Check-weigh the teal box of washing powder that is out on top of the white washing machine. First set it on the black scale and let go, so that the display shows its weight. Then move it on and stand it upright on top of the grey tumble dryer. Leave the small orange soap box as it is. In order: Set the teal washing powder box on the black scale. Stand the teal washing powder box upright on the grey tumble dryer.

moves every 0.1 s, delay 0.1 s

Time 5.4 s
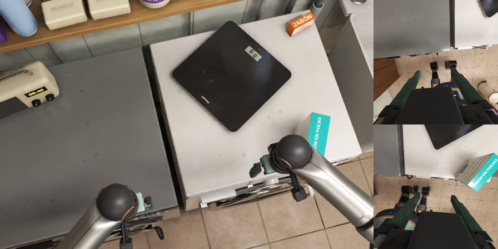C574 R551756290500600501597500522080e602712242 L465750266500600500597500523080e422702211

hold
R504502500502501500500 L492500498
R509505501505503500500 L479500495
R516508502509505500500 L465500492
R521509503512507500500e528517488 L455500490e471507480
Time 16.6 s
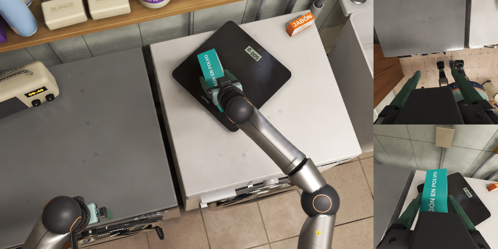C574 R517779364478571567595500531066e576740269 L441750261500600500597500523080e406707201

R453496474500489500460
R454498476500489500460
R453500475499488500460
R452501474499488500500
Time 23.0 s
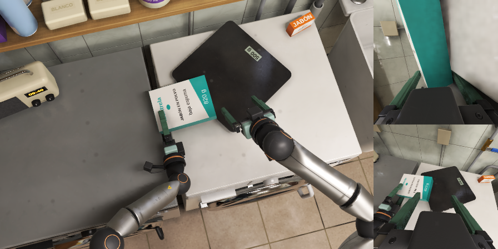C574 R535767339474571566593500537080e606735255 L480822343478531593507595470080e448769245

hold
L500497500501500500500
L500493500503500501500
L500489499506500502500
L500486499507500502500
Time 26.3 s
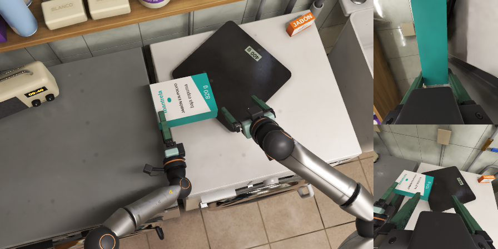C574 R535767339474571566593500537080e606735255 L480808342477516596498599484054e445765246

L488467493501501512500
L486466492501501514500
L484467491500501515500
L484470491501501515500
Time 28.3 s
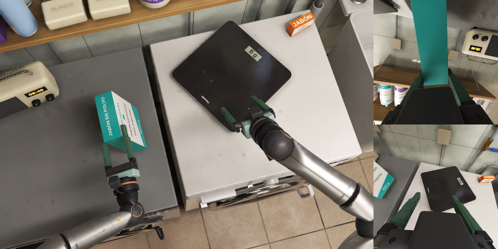C574 R535767339474571566593500537080e606735255 L447776323476504597406525475054e411736231

L488504492500501514500e486511493
L491504494500501512500e487512494
L494502496500501509500e491510496
L495502497501501506500e494508497
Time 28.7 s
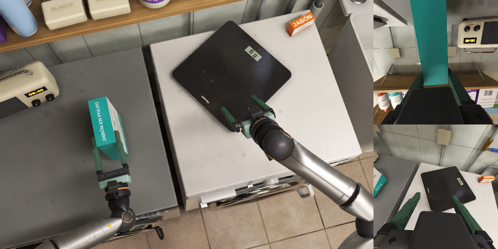C574 R535767339474571566593500537080e606735255 L442778320477502597403504477054e405740227

L498501498502501503500e496505498
L500498499503500502500
hold
hold
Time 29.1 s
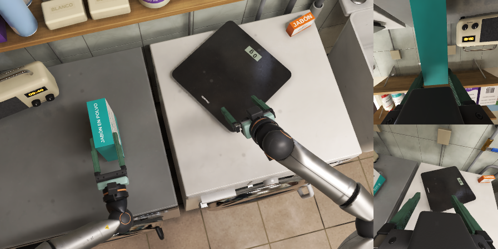C574 R535767339474571566593500537080e606735255 L441779319478500597403500478054e403742226

L500501500
L500505500503500501500e497512501
L500507499e495516500
L499506499e497511500
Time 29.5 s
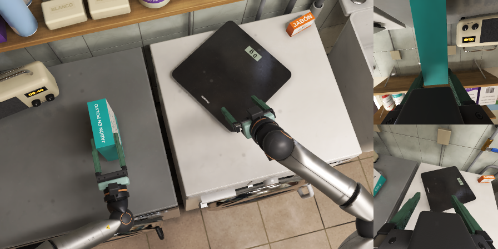C574 R535767339474571566593500537080e606735255 L441782319478499597403500478054e403744227

L500503500e498507500
L501502500
L500500500
hold
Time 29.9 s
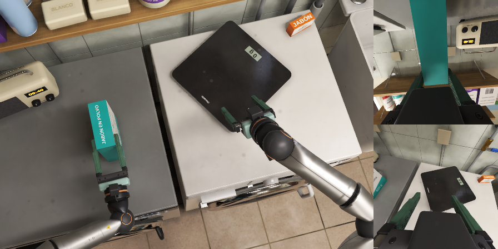C574 R535767339474571566593500537080e606735255 L441784319477499597403500477054e402748227

hold
hold
L500501500
L500502500
L500498500
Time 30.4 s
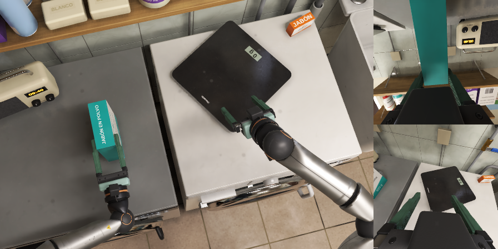C574 R535767339474571566593500537080e606735255 L441784319478498597403500478054e402749227

hold
hold
hold
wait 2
L500499499499500500526
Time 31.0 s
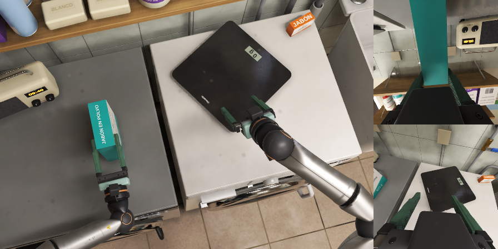C574 R535767339474571566593500537080e606735255 L441784319478498597403500478054e402749227

hold
hold
L500503500
hold
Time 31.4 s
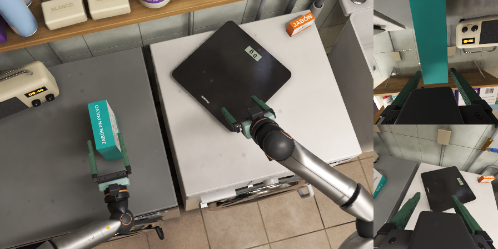C574 R535767339474571566593500537080e606735255 L441783319478499597403500478080e402748227

hold
L501499497
L503496488
L505492477
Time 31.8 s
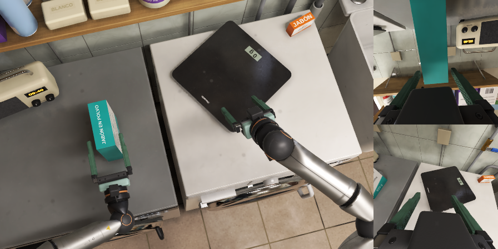C574 R535767339474571566593500537080e606735255 L441783318478499597403500478080e402748227

L508486468
L509481465
L509479464e494486490
L508477465e496486491
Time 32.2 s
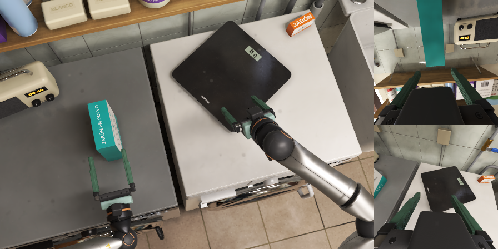C574 R535767339474571566593500537080e606735255 L445777304478499598402500478080e399745223

L507479470e496488492
L505483477e498491494
L502491488e500495497
hold
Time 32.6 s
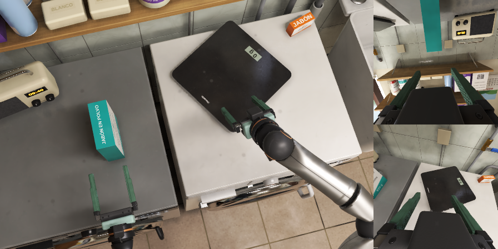C574 R535767339474571566593500537080e606735255 L447769293478499598402500478080e397740219

hold
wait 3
L500501500
hold
hold
